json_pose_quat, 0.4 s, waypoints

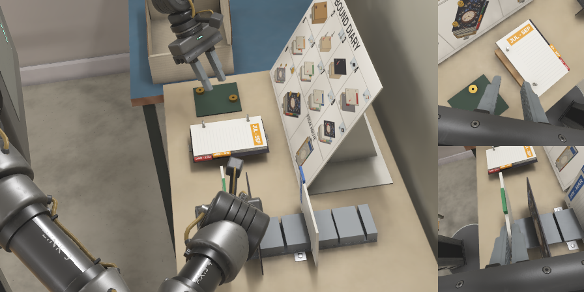R 437 -195 134, 12 70 -71, 99 -17 0, 4. L 517 193 127, 24 -40 -88, -86 -51 0, 32. Base. Camera 279 -1019 1100, 14 71 -69, 96 -27 -9
{"right": {"position": [0.437, -0.195, 0.134], "rotation": [0.248, -0.705, -0.596, -0.293], "gripper": 0.004}, "left": {"position": [0.517, 0.193, 0.127], "rotation": [0.118, 0.843, -0.480, 0.210], "gripper": 0.032}, "base": [0.000, 0.000, 0.000]}

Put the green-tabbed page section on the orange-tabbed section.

{"right": {"position": [0.439, -0.169, 0.171], "rotation": [0.301, -0.740, -0.514, -0.313], "gripper": 0.000}}
